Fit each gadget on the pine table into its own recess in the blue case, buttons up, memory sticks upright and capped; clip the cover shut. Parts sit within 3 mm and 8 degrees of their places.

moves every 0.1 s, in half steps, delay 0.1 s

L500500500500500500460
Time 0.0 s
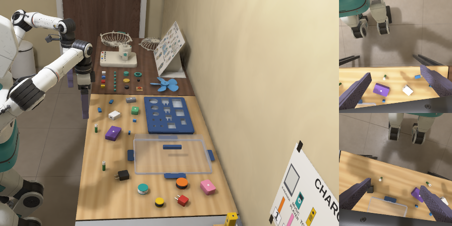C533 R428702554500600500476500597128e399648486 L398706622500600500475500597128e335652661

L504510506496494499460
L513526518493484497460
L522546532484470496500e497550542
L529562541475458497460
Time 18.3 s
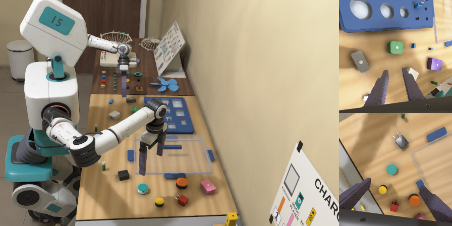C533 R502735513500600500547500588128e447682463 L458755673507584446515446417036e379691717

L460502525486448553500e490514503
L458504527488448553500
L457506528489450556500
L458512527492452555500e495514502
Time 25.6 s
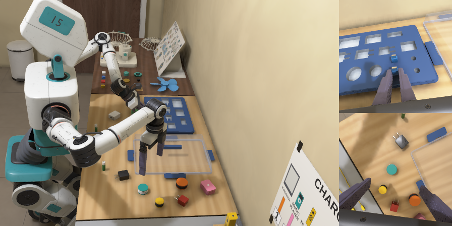C533 R502735513500600500547500588128e447682463 L502763637570571508512500401017e426683693

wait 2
R500500500500500500460 L500500500500500500510
R500500500500500500460 L500500500500500500509
R500500500500500500460
hold
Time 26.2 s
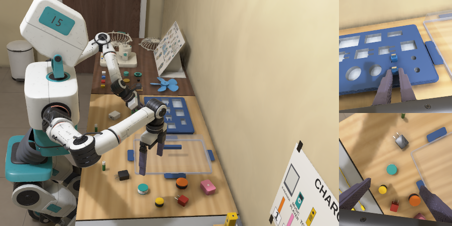C533 R502735513500600500547500588128e447682463 L502763637570571508512500401023e426683693

hold
R500500500500500500469
hold
hold
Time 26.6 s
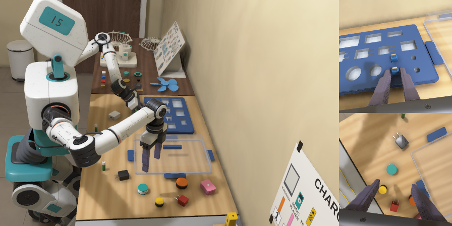C533 R502735513500600500547500588082e447682463 L502763637570571508512500401026e426683693

R510504502501506498500 L500488500
R526510504501518496500 L500470500e493478497
R545518505504534495500 L497460503e484470502
R560524506507548494500e524506516 L492464510e479476509
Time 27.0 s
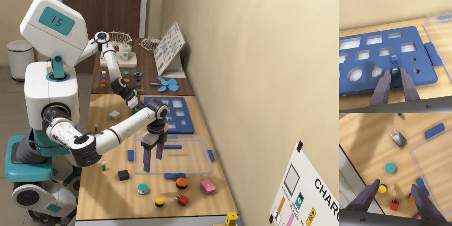C533 R505736513502600500553499585082e448681464 L502760637570571508512500401026e425681693

R567528509507560492500 L479472526494494504500e465484525
R572528508510568491500 L461476547486484509500e443486542
R569526509512570492500e524512516 L445476567475474514500e422492553
R567526509512570492500 L431474580468464522500
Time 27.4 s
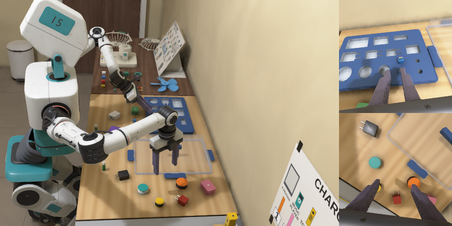C533 R519742515507600504584492554082e454682468 L497753643567574509518495402026e417677699

R567528509514570492500 L423474590464454527500
R565524508516570491500 L420474591463448531500
R564524507518570492500 L423476590464444531500e415512532
R564524507519570495500 L423476588468440533500e430508520
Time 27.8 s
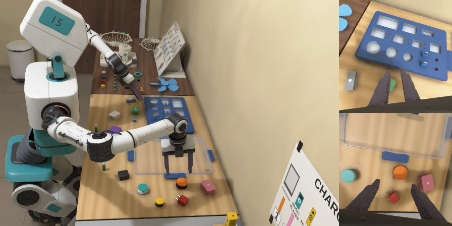C533 R534748516515598508599484503082e459684472 L481747662550586506550477417026e395679711

R565526508521568495500 L423476590472438534500e443510515
R567526509523568496500 L423474590476438534500
R568526507523566496500 L423474590483440534500
R567526509522562498500 L423476588488444532500
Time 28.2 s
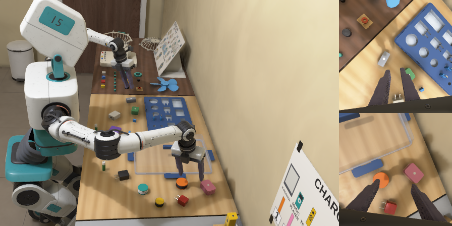C533 R548754518523596513586486450082e464685477 L464742682526597503586478454026e381682715

R564524507520554497500 L431478579492452527500
R557520507518546498500 L442482568496460522500
R549518506513536499500 L456484554497472518500
R538514506511526498500 L467488541499482513500
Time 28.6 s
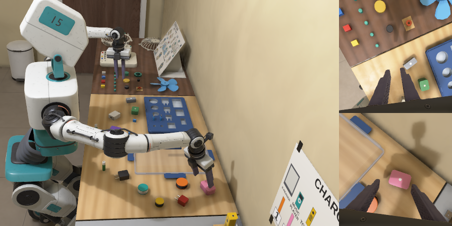C533 R562759520530594516557496418082e471689484 L449737698506600500599494489026e374685716

R525508503507516498500 L479494526502488507500
R511504500
hold
L500500500
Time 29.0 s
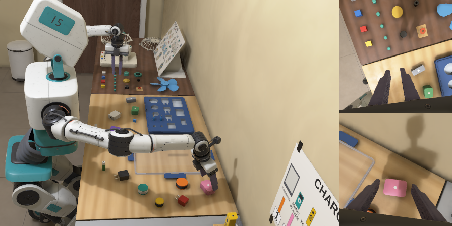C533 R568761520533593517546500411082e474691488 L445735704501600500600499498026e372686717

hold
R500506500
R501518498
R501526498
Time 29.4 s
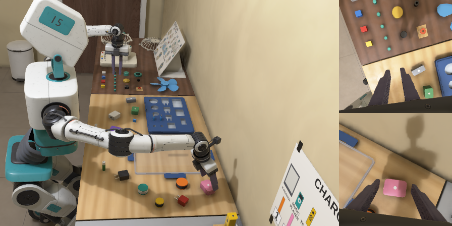C533 R568762520533593517546500411082e474691488 L445735704500600500600500498026e373686717

R500526500501500498500e499504497
R500518500
R500508500
hold
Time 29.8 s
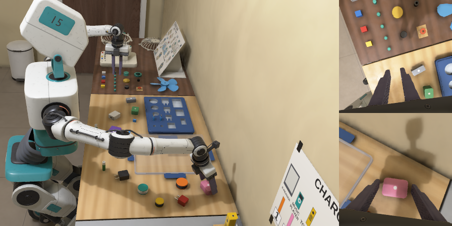C533 R568767520534593517546500411082e474692488 L445735704500600500600500498026e373686717

hold
R500500500500500500470
hold
hold
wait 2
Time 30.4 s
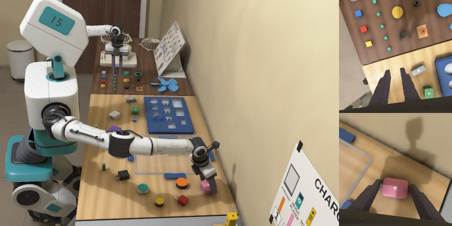C533 R568767520534593517546500411067e474692488 L445735704500600500600500498026e373686717

hold
R499496502
R498482506
R498462512500504500500
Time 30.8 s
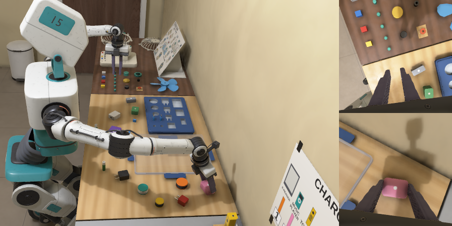C533 R568767520533593517546500411063e474692488 L445735704500600500600500498026e373686717

R492446531500516500500
R484436552500528500500
R481428568499540502500e501456526
R478422575499550502500 Le499492497
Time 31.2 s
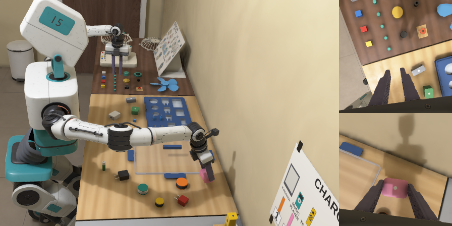C533 R565754529536593512532500405063e473686489 L445735704500600500600500498026e373686717

R479424578500552500500
R480430569500548500500
R482442559500538500500
R485452550500530500500
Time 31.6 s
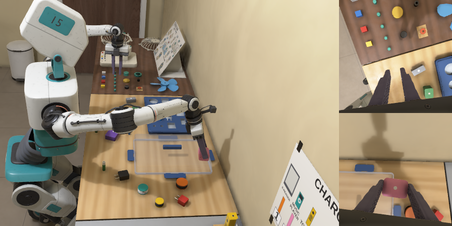C533 R561738545538593498496500400063e474675500 L445735704500600500600500498026e372685716

R489464539502520501500
R494474528502512501500
R498486512
R499496504
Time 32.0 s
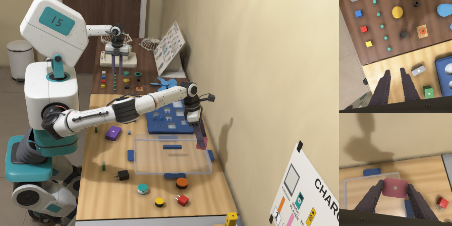C533 R559731552537593493482500402063e475670510 L445735704500600500600500498026e372685716

hold
hold
B497500503
B489500511
B478500522
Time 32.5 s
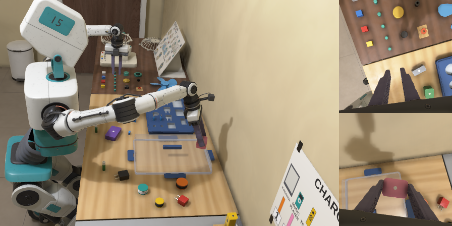C533 R558731553537593494483500402063e475670510 L443735705500600500600500499026e371685716

R497496503 L496498500 B466499533
R499496504499500497500 B456498543
L496498500 B447497552
B441497558
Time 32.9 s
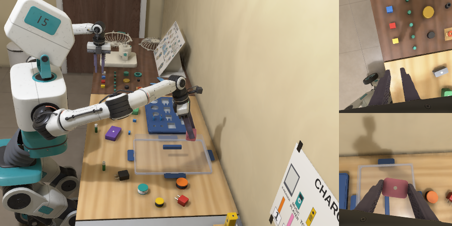C533 R545731569538593498494500400063e468670515 L414735706500600500600500510026e346685710

R497498501 B438497562
B436496563
L500500500 B437496563
B439496560
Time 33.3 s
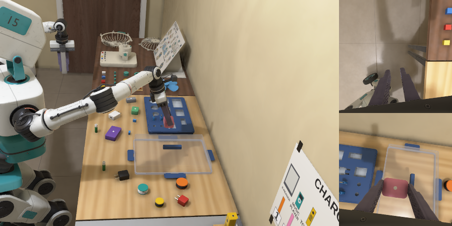C533 R518731590538592504513500401063e453670523 L363735700501600500596499529026e296685692

B444497556
B451498549
R503500499 B461499540
B471499530
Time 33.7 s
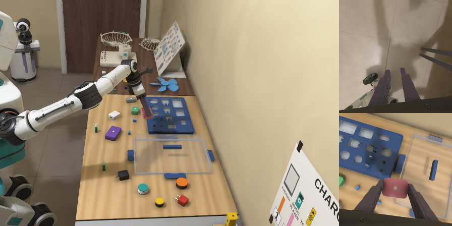C533 R492731604537592511529500404063e438670528 L321735687501600501590499544026e255685667

R503502499 L504502501 B481499519
B493500508
R503502497 L504500501 B503500507
R504504500499500502500 B510500516
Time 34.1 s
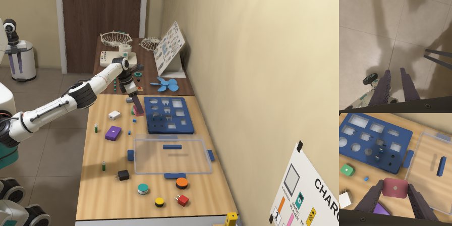C533 R484731608536592513534500406063e433670529 L310735682501600501588499548026e241685656

B515501529
R496498505 L498502499 B521501541
L497502501 B526501552
B531502560
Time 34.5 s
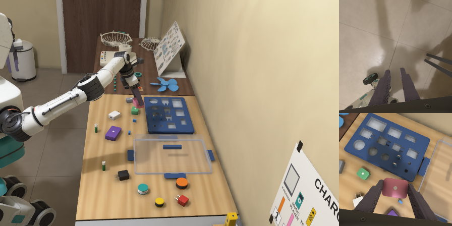C533 R482731630534593516543500410063e438670543 L301735687500600501582499557026e236685655

L498500499 B534502567
R499500504 B537502572
B539503575
B539503575
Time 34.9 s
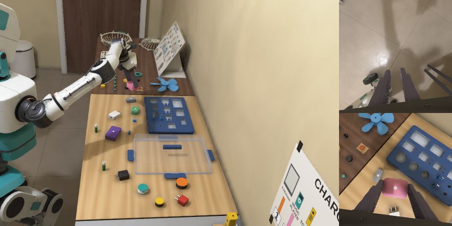C533 R469731676530593523561500421063e444670580 L280735693500600501568499573026e224685648

B538503574
B537503571
B534502566
B530501559
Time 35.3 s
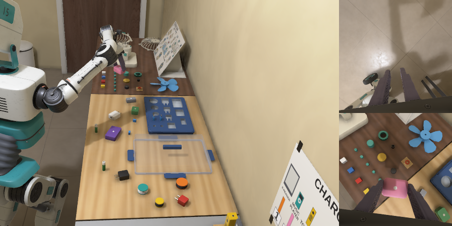C533 R445731721524593529577500436063e441670622 L257735695500600501551499586026e212685639

R501498498 B526501551
B521501541
R503500499 B515501529
R503498497 L502498501 B509500517
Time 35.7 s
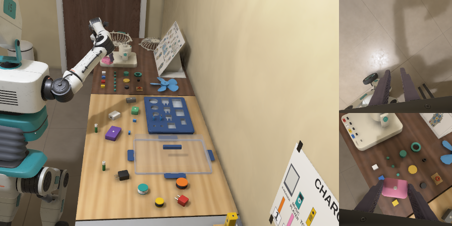C533 R424731746520593532585500448063e434670651 L242735693500600501537499593026e205685630

R503498497502500501500
L502500501 B503500494
B506500483
B511500473
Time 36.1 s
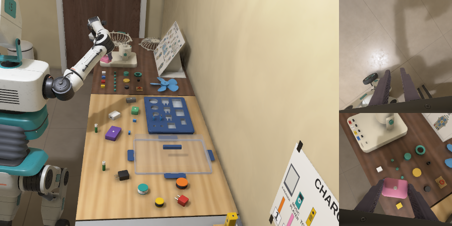C533 R424731748520592533586500448063e434670655 L241735695500600501537499593026e205685630

R504502500 L501500503 B515499464
B519499455
R503500499 L504500501 B522499447
B524499439
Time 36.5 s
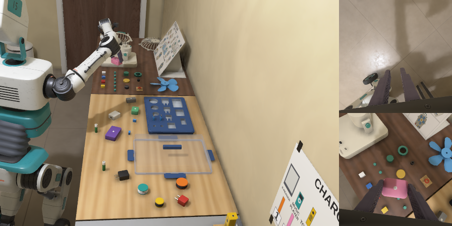C533 R444731743523592530579500439063e441670650 L256735713500600501548500588026e211685650

B526499433
R501500498 B528498429
B530498425
R503500499 B531498422
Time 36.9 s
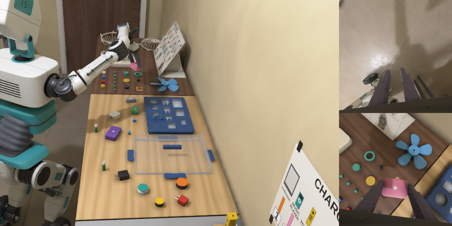C533 R475731729529592525564500423063e454670639 L286735738500600500565500576026e227685685

B532498421
R500500500500502500500 B531497422
B530497423
B529498426
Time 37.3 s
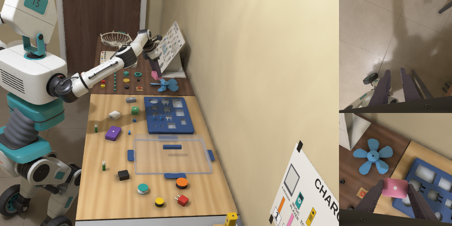C533 R508731704534592517543500410063e465670622 L326735759500600500581500558026e256684722

B528499431
B526499436
B523499443
B519499450
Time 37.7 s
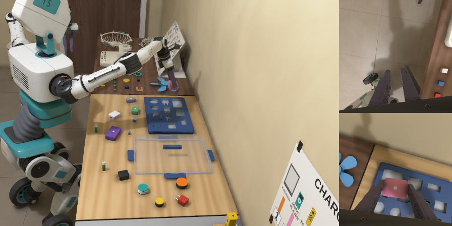C533 R530731678537592509524500403063e471670606 L364735769500600500592500540026e289684748

R499498502 B516499459
B513499468
R497500501 B509500478
R497500501 L497500501 B505500488
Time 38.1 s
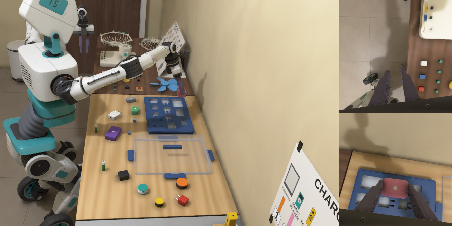C533 R540731661538592505512500401063e473670595 L386735771500600500596500529026e311684760

R499498504 L496500500
hold
hold
hold
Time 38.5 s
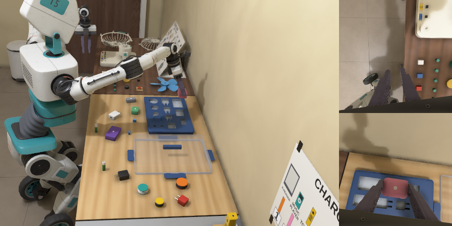C533 R541731660538592504511500401063e473670594 L387735771500600500596500528026e315685761

R501500498500498500500
hold
R500498500
hold
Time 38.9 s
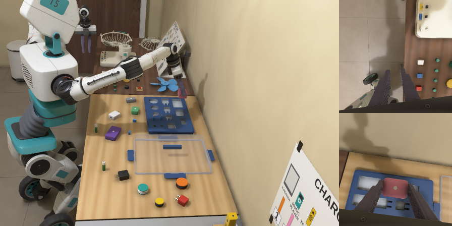C533 R541731659538592505512500401063e473670594 L387735771500600501596500528026e315685761

hold
hold
R497488503
R494480504
R494506504
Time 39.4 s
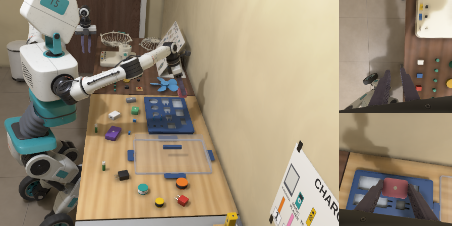C533 R541729660538592505512500401063e473670594 L387735771500600500596500528026e315685761

R497546503
R499582502
R499596502
R500592500
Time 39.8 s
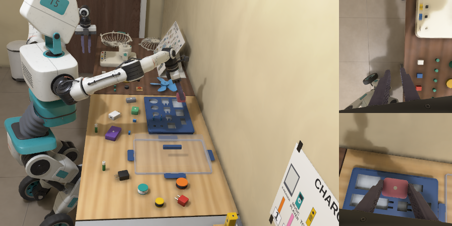C533 R540741660538592504512500401063e474672594 L387735771500600500596500528026e315685761

R500578500
R497560501e512534496
R498542499
R500520500
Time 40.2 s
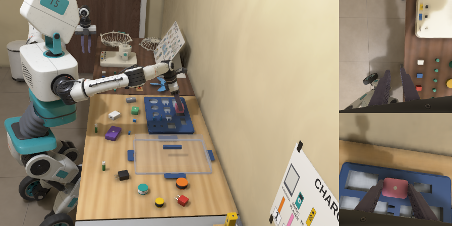C533 R540757661538592504512500401063e477680593 L387735771500600500596500528026e315685761

R500504500
hold
R500500500
hold
R502500501
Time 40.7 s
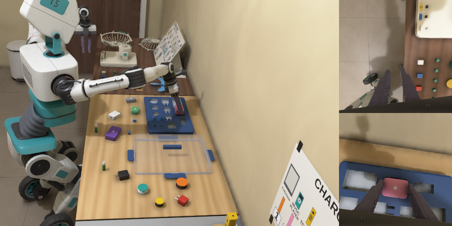C533 R540759660538592505512500401063e478681593 L387735771500600500596500528026e315685761

R506502500
R508504501
R506504500
hold
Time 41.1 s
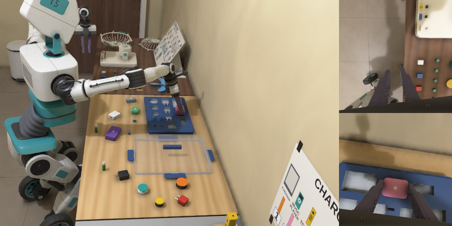C533 R541759661538593505512500401063e478682594 L387735771500600500596500528026e315685761

R500502500
R500506500
R500510500
R500510500
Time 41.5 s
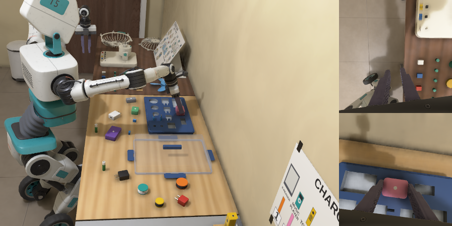C533 R541760661538592505512500401063e478683594 L387735771500600500596500528026e315685761

R500510500
R500510500
R500510500
R500510500
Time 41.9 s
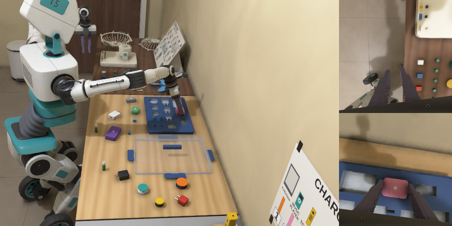C533 R541763661538592505512500401063e479684594 L387735771500600500596500528026e315685761

R500510500
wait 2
R500502500500500500510
R500502500500500500509
hold
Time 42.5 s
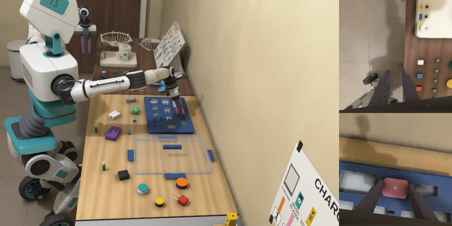C533 R541764661538592504512500401063e479684594 L387735771500600500596500528026e315685761

hold
R500496500
R500480500
R494466500500498500500
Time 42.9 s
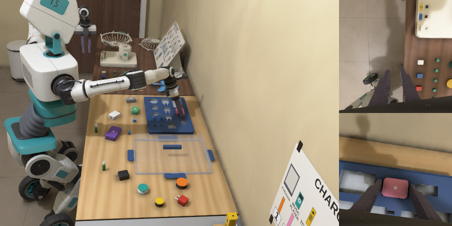C533 R541764661538592504512500401072e479684594 L387735771500600500596500528026e315685761

R472466500497490503500
R448474501492478505500
R420486502484462509500
R397494501480446514500
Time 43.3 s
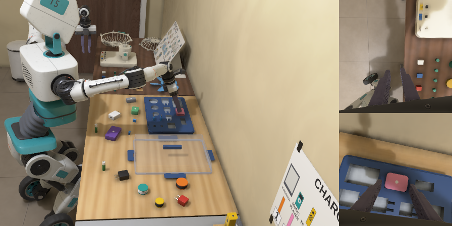C533 R535758661536593505520497402072e478680591 L387735771500600500596500528026e315685761

R390498503478434517500
R390500503478430519500
R392502502479428520500e497490497
R392500502482428519500
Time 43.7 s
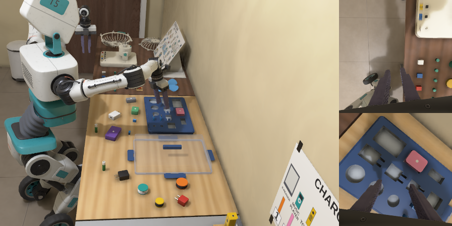C533 R512757661523597504563488423072e477678588 L387735771500600500596500528026e315685761

R394502502487428518500
R397506501490432520500
R408512501493444519500
R420518502494456515500
